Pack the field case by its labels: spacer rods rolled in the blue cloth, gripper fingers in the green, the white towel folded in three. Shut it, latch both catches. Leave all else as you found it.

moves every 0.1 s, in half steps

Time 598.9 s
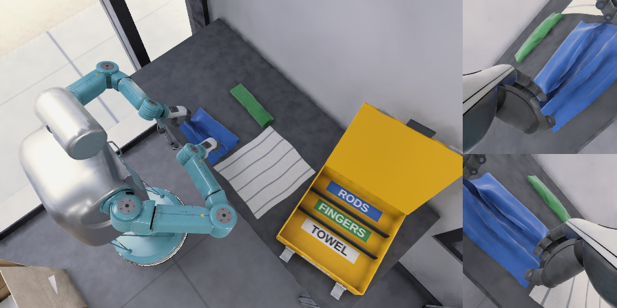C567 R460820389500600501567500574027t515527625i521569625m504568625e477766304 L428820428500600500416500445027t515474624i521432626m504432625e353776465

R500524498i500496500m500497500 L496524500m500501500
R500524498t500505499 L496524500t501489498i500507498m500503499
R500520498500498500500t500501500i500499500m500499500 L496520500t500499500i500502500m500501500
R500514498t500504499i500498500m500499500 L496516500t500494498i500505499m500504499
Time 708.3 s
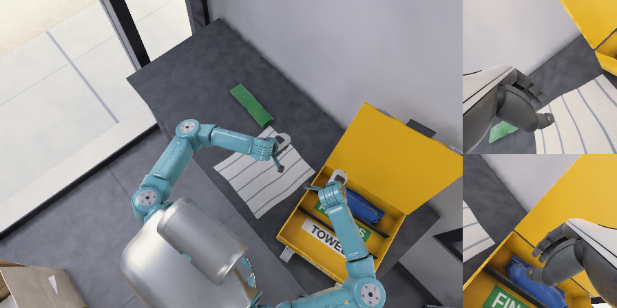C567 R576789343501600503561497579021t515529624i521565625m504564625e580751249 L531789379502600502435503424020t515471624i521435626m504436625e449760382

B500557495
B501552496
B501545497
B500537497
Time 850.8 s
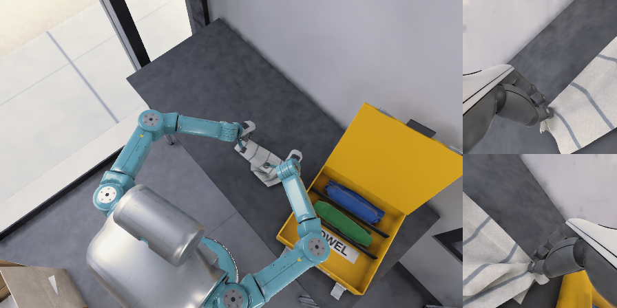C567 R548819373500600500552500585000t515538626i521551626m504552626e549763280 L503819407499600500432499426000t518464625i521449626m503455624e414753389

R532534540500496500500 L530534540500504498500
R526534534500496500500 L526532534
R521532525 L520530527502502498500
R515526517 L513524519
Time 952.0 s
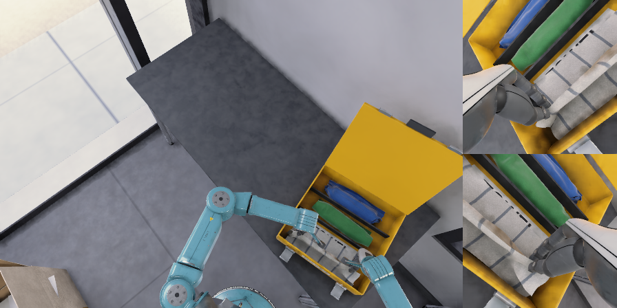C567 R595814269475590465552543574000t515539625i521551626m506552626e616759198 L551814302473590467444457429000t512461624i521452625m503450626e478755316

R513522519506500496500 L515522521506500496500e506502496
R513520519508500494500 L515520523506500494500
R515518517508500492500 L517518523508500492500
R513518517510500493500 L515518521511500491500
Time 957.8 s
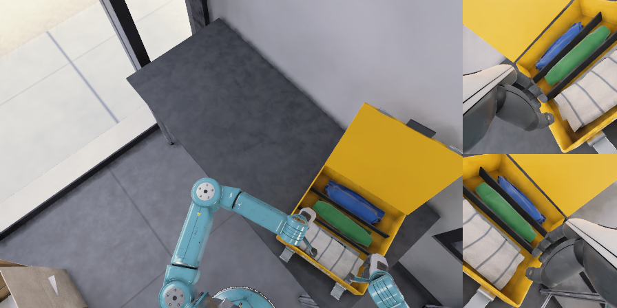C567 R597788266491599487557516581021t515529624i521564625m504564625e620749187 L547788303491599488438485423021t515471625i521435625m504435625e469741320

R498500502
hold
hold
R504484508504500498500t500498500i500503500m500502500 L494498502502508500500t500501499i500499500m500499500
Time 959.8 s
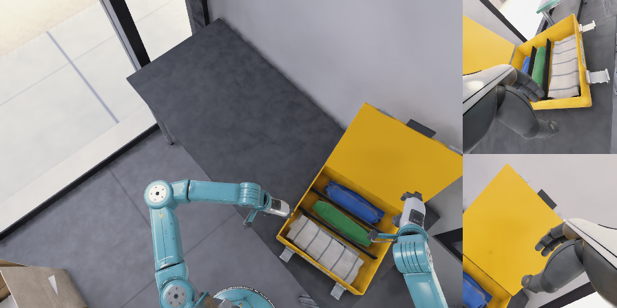C567 R610733304516595526549469581049t515515624i521579625m504579625e611727209 L525788314497600500400497505050t515486624i521421625m504421625e431746320

R515456557510498493500 L481510509498536498500
R515456557510498493500 L480510507500536498500e492502498
R517456557512498495500 L480510507500536500500
R519456557512498495500 L482508507500538498500
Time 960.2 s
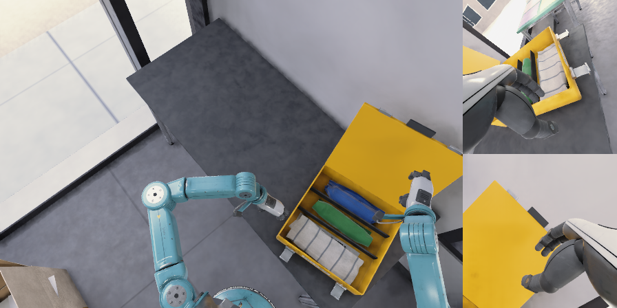C567 R614722319520592535546460579049t515515624i521579625m504579625e604723218 L520791316498600500406498535050t515486624i521421625m504421625e429747319

R517458557510498493500 L482508507500536498500
R515460553510498493500 L482510507500532500500
R513464545510498495500 L486508507500528500500
R510474533 L490506503500522498500
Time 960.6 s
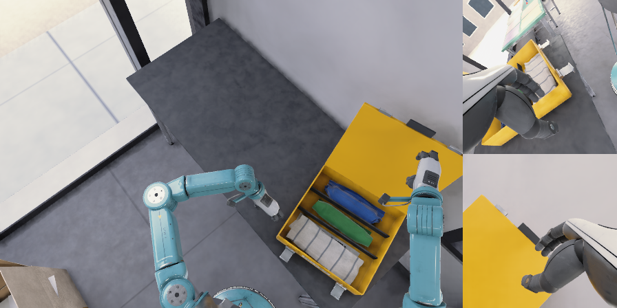C567 R617714329523589540544454577049t515515624i521579625m504579625e595718227 L517792317499600501416499554050t515486624i521421625m504421625e429749319

R507482522504500496500 L492504504500516498500
R503490512
hold
R500500500502500500500
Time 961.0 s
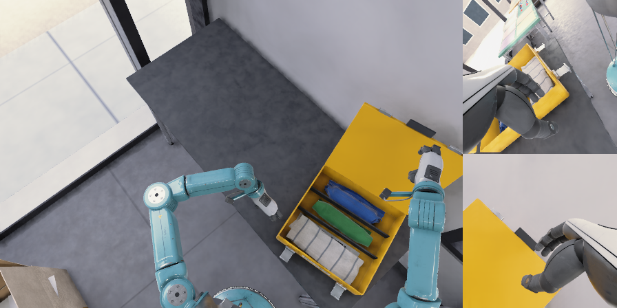C567 R618712332524588541543452577049t515515624i521579625m504579625e591716229 L516793317500600501420500560050t515486624i521421625m504421625e429750319

hold
hold
B501501500
B509502500
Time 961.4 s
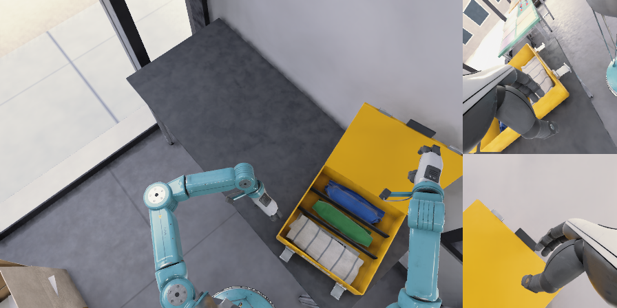C567 R618712332524588542543452576049t515515624i521579625m504579625e591716229 L516793318500600501420500560050t515486624i521421625m504421625e429750320

B524505500
B538508499
B547510499
B549511499
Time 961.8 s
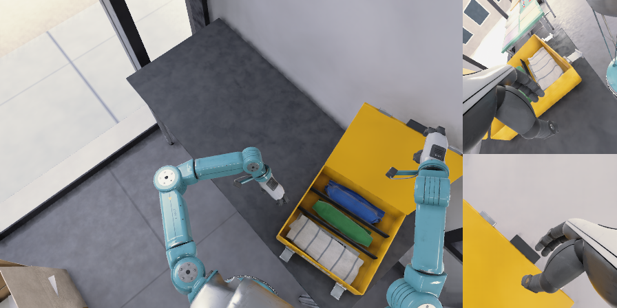C567 R626712348524588542543452576049t515515624i521579625m504579625e598717243 L524793334500600501420500560050t515486624i521421625m504421625e436750334

B544510499
B532507499
B517503500
hold
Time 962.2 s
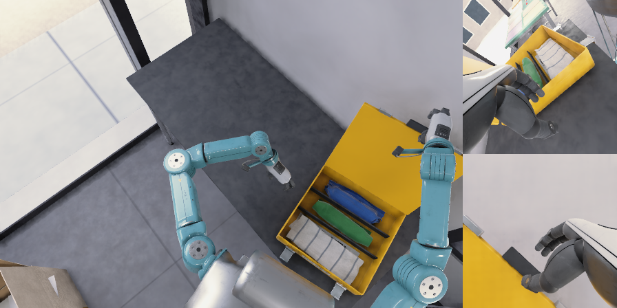C567 R632712360524588541543452576049t515515624i521579625m504579625e604717257 L530793346500600500420500560050t515486624i521421625m504421625e443750348

hold
hold
hold
hold
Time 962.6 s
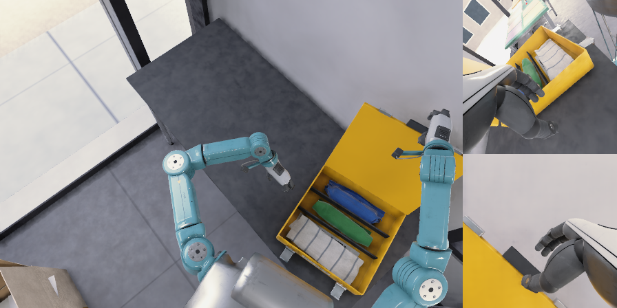C567 R631712359524588542543452576049t515515624i521579625m504579625e604717256 L529793345500600501420500560050t515486624i521421625m504421625e442750347

hold
Rt500501500
R500502500t500506500i500495500m500495500
R500508500498500502500t500505500
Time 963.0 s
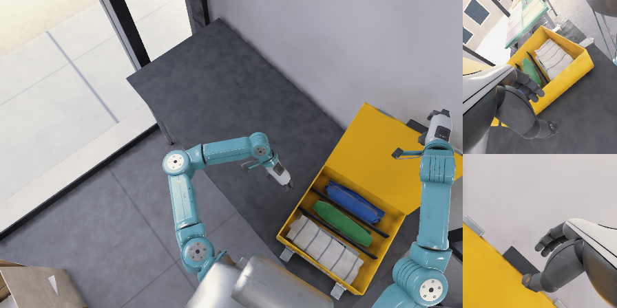C567 R631712359524588542543452576044t515518624i521577625m504577625e604717256 L529793345500600501420500560050t515486624i521421625m504421625e443750347

R498510498t500504500i500495500
R498510498498502502500t500500501i500499500m500499500
R500512498496502502500t500507499i500495499m500498500
R498512498t500501500i500497500
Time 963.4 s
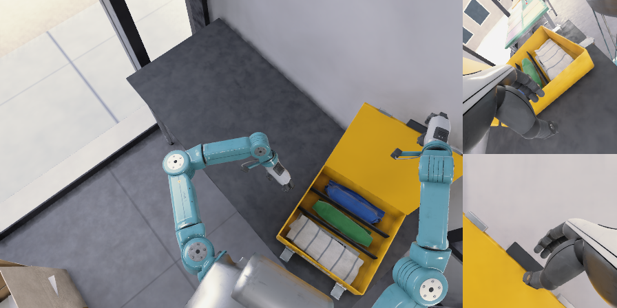C567 R631715358523589539545454577036t515522624i521572625m504573625e604717256 L529793345500600501420500560050t515486624i521421625m504421625e443750347

R498512498498500502500t500506499i500496500
R498512498496502502500t501514497i500491498m500495499
R498510500t500501500i500499500m500499500
R498510500498500502500t499496501i500502500
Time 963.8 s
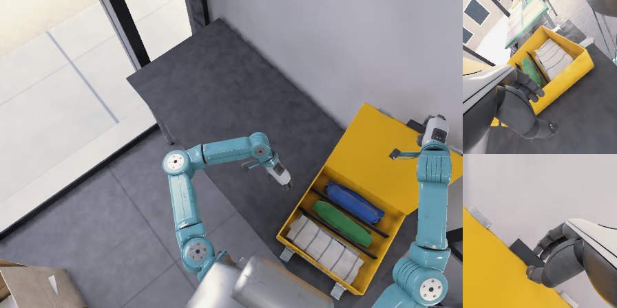C567 R631716358523590538546456577027t516529623i521570625m504571625e605718256 L529793345500600501420500560050t515486624i521421625m504421625e443750347

R498516498496500502500i500503501m500501501
R498518498496502502500
R500500502500500500500t500498500
R502500504498500502500
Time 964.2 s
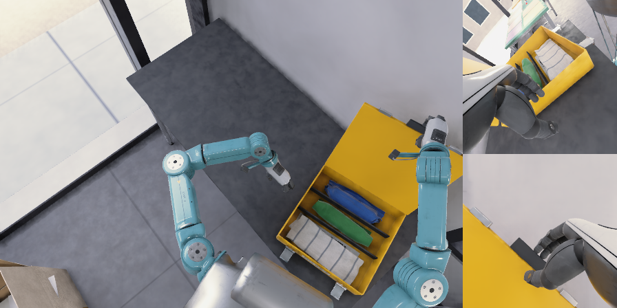C567 R630716357522590538546456577035t515523624i521573626m504573626e605718256 L529793345500600501420500560050t515486624i521421625m504421625e443750347

Ri500498500m500497500
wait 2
Ri500498500m500498499
hold
R500504502496500502500t500504501i500499500
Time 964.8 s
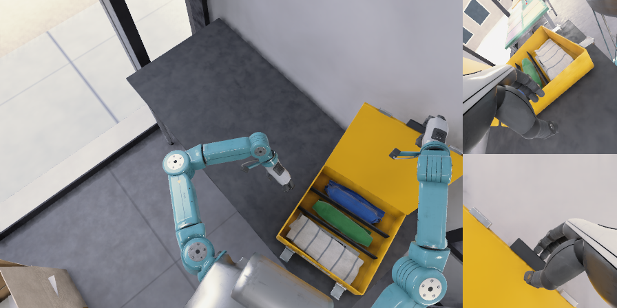C567 R630716358522590537546457577035t515522624i521572626m504572625e604718257 L529793345500600501420500560050t515486624i521421625m504421625e443750347

Rt500504500m500499500
Rt500505500
Rt500504499i500495499m500498500
Rt501504499i500494499m500497499
hold
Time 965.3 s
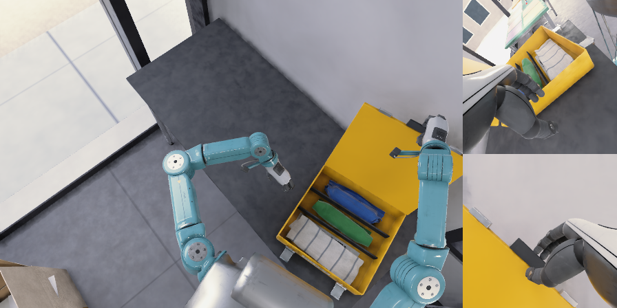C567 R630716358522591536547458578027t515529624i521570625m504571625e603717257 L529793345500600501420500560050t515486624i521421625m504421625e443750347

hold
hold
R500506500
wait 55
R504504504i500497499m500499500
R506504506t500496500i500500499m500501500
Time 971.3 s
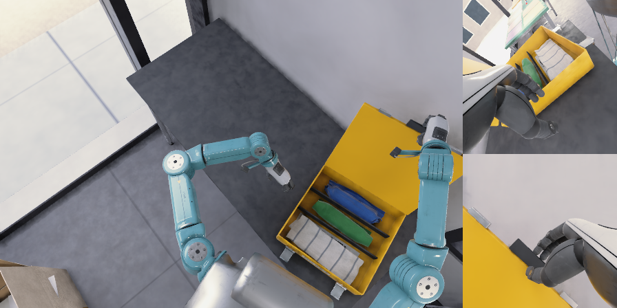C567 R631716358522591536547458578025t516530623i521569625m504570625e602717258 L529793345500600501420500560050t515486624i521421625m504421625e443750347

R506504508t499490501i500505500m500505500
R506502508t499488501i500507501m500506501
R504500506i500507501
hold
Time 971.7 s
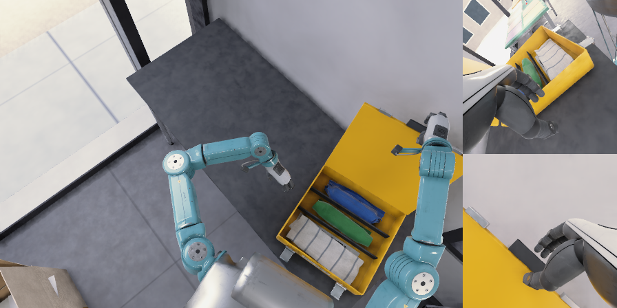C567 R632716359521591535547459578043t515518624i521576625m504576626e600716260 L529793345500600501420500560050t515486624i521421625m504421625e443750347

Ri500501500m500501500
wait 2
R500502500
R500506498
R500508498
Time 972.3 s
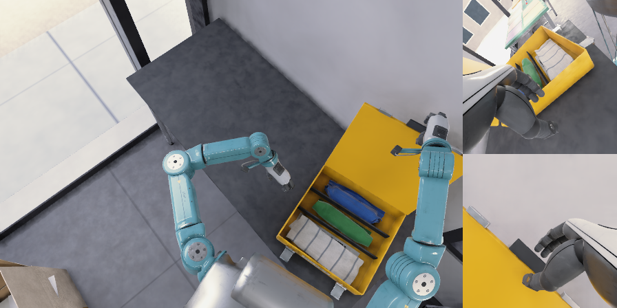C567 R632717359521591535547459578044t515517624i521577625m504576626e600716259 L529793345500600501420500560050t515486624i521421625m504421625e443750347

R500510498
R498512498
R498512498500502502500
R500508500
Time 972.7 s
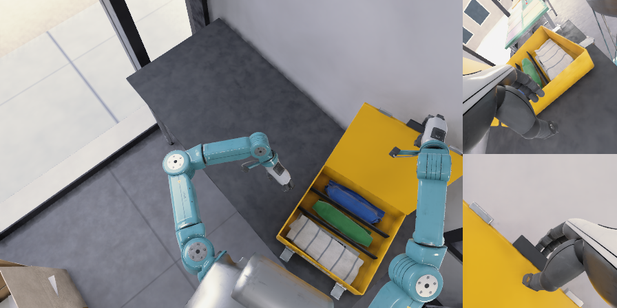C567 R631719359521591535547459578044t515517624i521577625m504576626e603718258 L529793345500600501420500560050t515486624i521421625m504421625e443750347

R500506500
hold
hold
hold
Rt500505500i500496500m500496500
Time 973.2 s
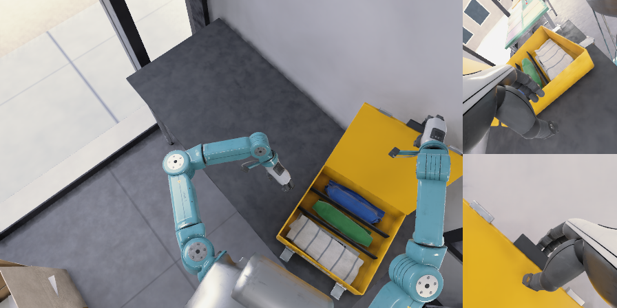C567 R631720359521591535548459578044t515517624i521577625m504576626e603719258 L529793345500600501420500560050t515486624i521421625m504421625e443750347

R498502498t500506500i500495500m500494500
Ri500495500
Rt500505500i500495500m500495500
R498502500500498500500t501503499i500497499m500499499
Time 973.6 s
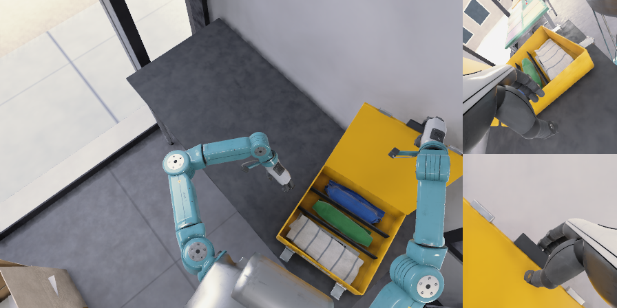C567 R631720359521591535548459578032t515524624i521572626m504569626e604719258 L529793345500600501420500560050t515486624i521421625m504421625e443750347

R498504498t501510497i500492498m500497498
Rt502517495i500488497m500496498
R500502498498500500500t501517495i499488497m500495498
Rt501513496i499490497m500494499
